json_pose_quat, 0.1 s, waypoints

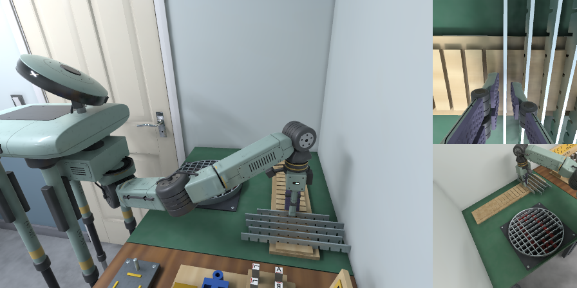R 840 -8 932, -1 0 -100, 1 -100 0, 15. Base. Camera 786 -651 1444, -24 88 -41, 97 23 -7
{"arm": {"position": [0.840, -0.008, 0.932], "rotation": [0.001, -1.000, -0.005, 0.004], "gripper": 0.015}, "base": [0.000, 0.000, 0.000]}

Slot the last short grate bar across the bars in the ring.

{"arm": {"position": [0.841, -0.008, 0.926], "rotation": [-0.003, -1.000, -0.005, 0.000], "gripper": 0.016}, "base": [0.000, -0.001, 0.001]}
